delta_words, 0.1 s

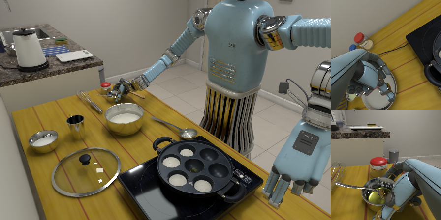R -289 650 1240, -59 78 -19, -29 1 96, 103, tips 16 29 127, 26 149 128, 7 149 127, -9 63 71, -21 61 63. L 271 419 378, 33 88 34, 61 -47 63, 50, tips 14 -59 129, 25 -126 128, 7 -126 128, -10 -63 64, -21 -62 56. Camera 1458, 0 52 86, 100 0 0

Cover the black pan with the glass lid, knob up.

R right 2 up 13 away 1 close 1t500500500i500500500m500501500r500500500l501500500 L right 0 close 1t500500500i500500500m500500500r500500501l501500500
